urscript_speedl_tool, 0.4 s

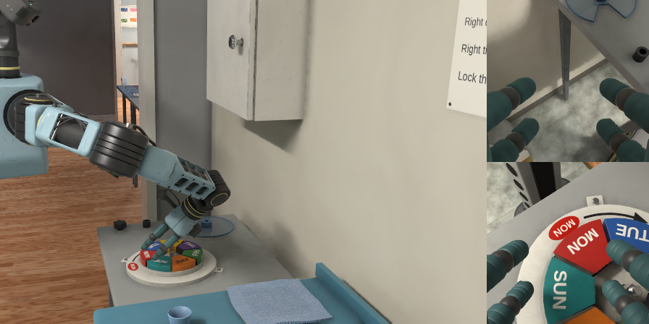R -200 557 1264, -63 75 20, 30 -1 96, 58, tips 19 -37 131, 19 37 131, -19 37 131, -19 -37 131. L -392 500 1761, 73 66 -20, -26 0 -96, 47, tips 19 31 131, 19 -32 131, -19 -32 131, -19 32 131. Base. Camera 1490, 1 26 97, 100 -3 0

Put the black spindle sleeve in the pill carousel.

speedl(in_tool([0.010, -0.010, -0.064, 0.60, 0.01, -0.68]), a=5) # right
rq_move(122) # right
set_thumb([0.000, 0.000, 0.000]) # right
set_index([0.000, 0.000, 0.000]) # right
set_middle([0.000, 0.000, 0.000]) # right
set_ring([0.000, 0.000, 0.000]) # right
speedl(in_tool([0.057, 0.137, 0.145, 0.16, -0.09, -0.13]), a=5) # left
rq_move(155) # left
set_thumb([0.000, -0.002, 0.000]) # left
set_index([0.000, 0.001, -0.001]) # left
set_middle([0.000, 0.002, -0.001]) # left
set_ring([0.000, -0.001, -0.001]) # left
set_base([0.000, 0.000, 0.000])
